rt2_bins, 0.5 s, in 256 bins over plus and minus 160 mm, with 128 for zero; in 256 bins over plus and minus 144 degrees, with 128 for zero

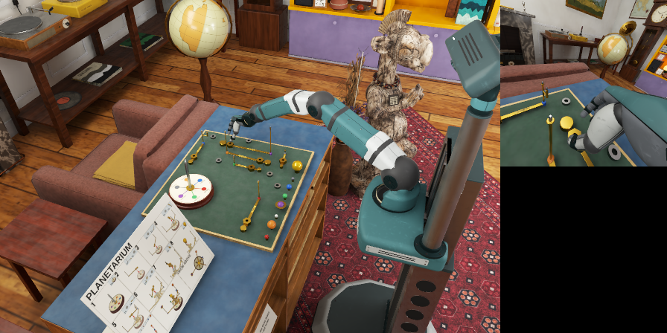R 781 -319 73, 40 25 -88, 53 -85 0, 25, tips 15 19 124, 15 74 126, 6 43 75. Base. Camera 123 1086 1241, 28 -70 -66, -94 -34 -4

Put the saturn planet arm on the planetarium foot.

0 128 130 111 128 128 128 190 128 128 128 128 128 128 128 128 128 128 128 128
